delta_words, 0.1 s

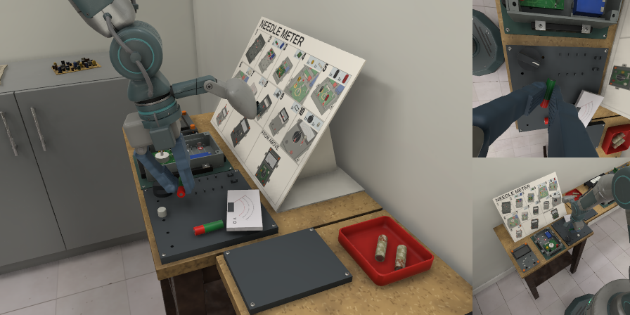R -103 389 575, 19 98 1, 98 -19 7, 11. Base. Camera 431, -1 50 86, 100 3 0

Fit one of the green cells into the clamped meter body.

R up 1 away 3 ccw 1 close 3 B500500500
